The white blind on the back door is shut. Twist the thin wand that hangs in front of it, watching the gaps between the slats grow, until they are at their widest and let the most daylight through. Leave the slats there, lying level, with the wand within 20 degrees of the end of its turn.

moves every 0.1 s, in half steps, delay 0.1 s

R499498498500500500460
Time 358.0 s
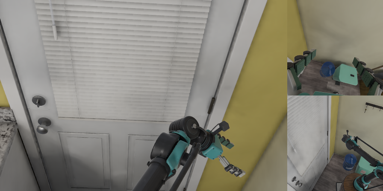C546 R594733399582558495506484401116

R490494503500498500460
R478488510502496499460
R457480522502494496500
R434470533503488494460
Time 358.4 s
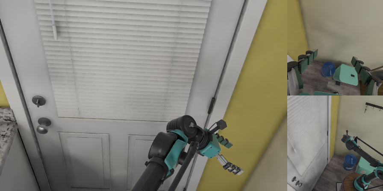C546 R591731401582557497507484402104

R416462543505484493460
R410460544507484492460
R408460545507482492460
R407458546507482492460
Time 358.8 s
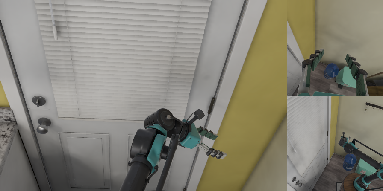C546 R573724410585552508517487402076

R407458546508482493460
R407460546508480493500
R406460544508480493500
R406458544507480492460
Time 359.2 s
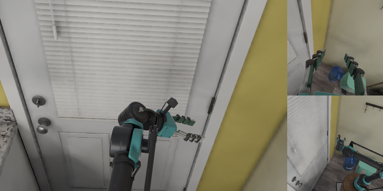C546 R553716419585547522530491405061

R406458544507480492465
R406456542508478493500
R406456542509478492500
R404456541509480492500
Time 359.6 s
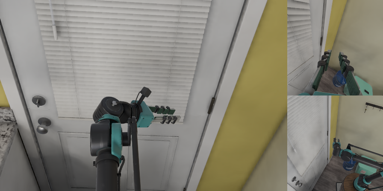C546 R533707428584541537543494410022

R404456541508480493500
R404456541508478493500
R404456538509480492500
R403456537510480494500
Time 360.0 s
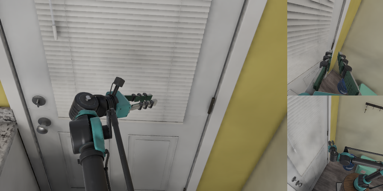C546 R512698436579534551555497417020

R402456535509480495500
R402456535508480493500
R401456533509480492500
R401456533510480494500
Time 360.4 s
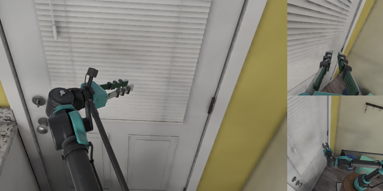C546 R491689443572527564566499425020

R400456531510480494500
R400456531509480492500
R399456530509480492500
R399456530510480494500
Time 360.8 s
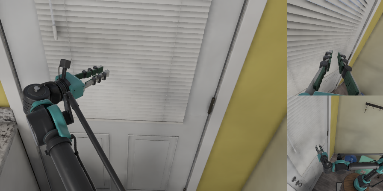C546 R470680450564519575576500435020

R398456528510480494500
R400456527512480493500
R400456527512480493500
R400458527509480492500
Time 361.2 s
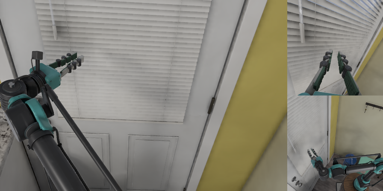C546 R449671456554510584584501446020

R406460526509482492500
R416464522509484492500
R436472518509488495500
R459482509505492497500
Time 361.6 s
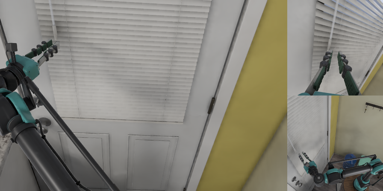C546 R429664461543502590590500456020

R481488504503494498500
R493494499
hold
hold
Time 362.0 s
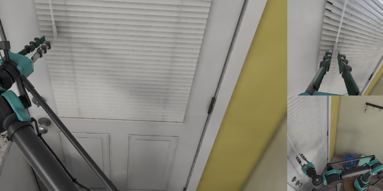C546 R425662462541500591591500459020

hold
hold
hold
R501494495
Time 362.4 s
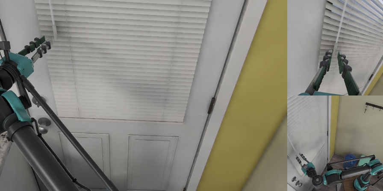C546 R425662462541500591591500459020

hold
hold
hold
R504498507
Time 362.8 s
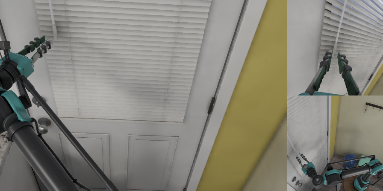C546 R426662462541500591591500459020

R508498518
R513498532
R517496538
R518496536
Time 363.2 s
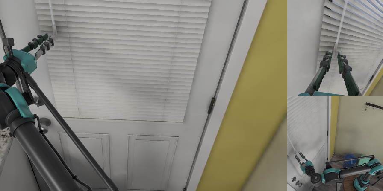C546 R428662467541500591591500459020

R517498530500500500481
R511498519
R506498510
R502496503
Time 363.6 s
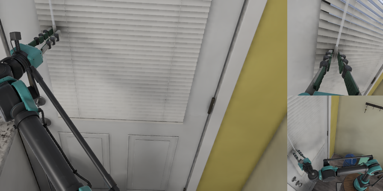C546 R430662474541500591591500459017

hold
hold
hold
hold
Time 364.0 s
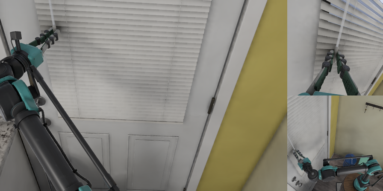C546 R430662474541500591591500459011

R502496496500492500500
R503496498500482500500
R505496497500470500500
R505496497500464500500
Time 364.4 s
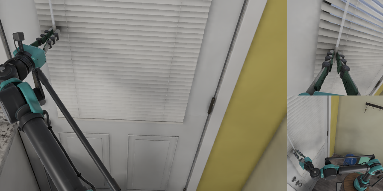C546 R431662474532500595595500468011

R506496499502462499500
R506496499502462499500
R506496499502462499500
R504496500500462500500
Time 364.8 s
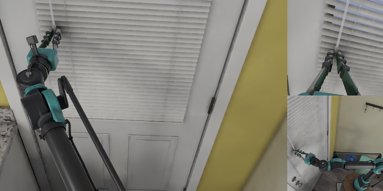C546 R432662474502501600600500498011

R504496500500462500500
R504496500502462499500
R504496500503464501500
R503496501500464500500
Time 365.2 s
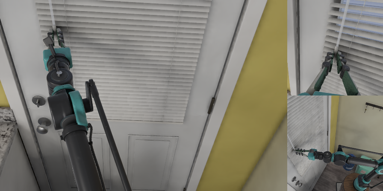C546 R433662474472501596596500528011

R503496501500462500500
R503496501501462502500
R503496501500462500500
R502496503500464500500
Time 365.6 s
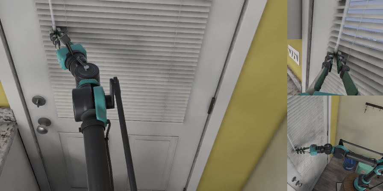C546 R433662474445500584584500555011

R502496503500470500500
R501496502500480500510
R500496500500490500507
hold
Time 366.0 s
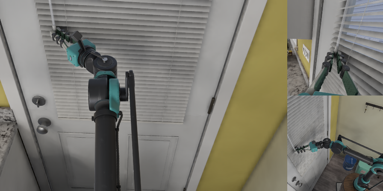C546 R434662474429501571571500571011

hold
hold
hold
R499498498500502500500
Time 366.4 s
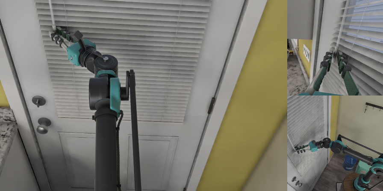C546 R434662474429501571571500571018

R499498498500510500500
R496498498500522500500
R495496496500532500500
R495496496502538499500
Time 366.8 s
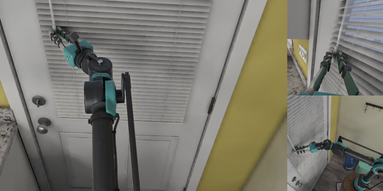C546 R434662474437501578578500563018

R497498495502540499500
R497498495500540500500
R495498496500542500500
R495498496500542500500
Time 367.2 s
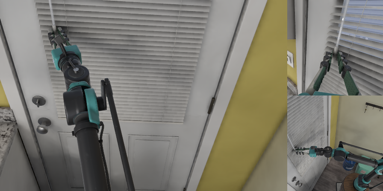C546 R433662474462500593593500538018

R495498496500540500500
R495498496500540500500
R496496498500542500500
R495496499500542500500
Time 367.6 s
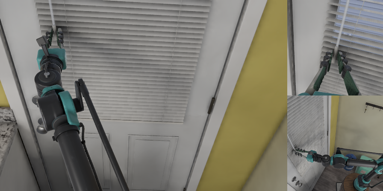C546 R432662474491500600600500509018

R496498500500540500500
R497498499500540500500
R497498499500542500500
R496498500502542499500
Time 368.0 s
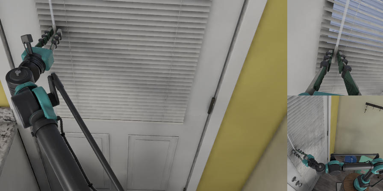C546 R431662474521501598598500479018

R496498500503540501500
R496496500501540502500
R497496502500542500500
R497498502500542500482
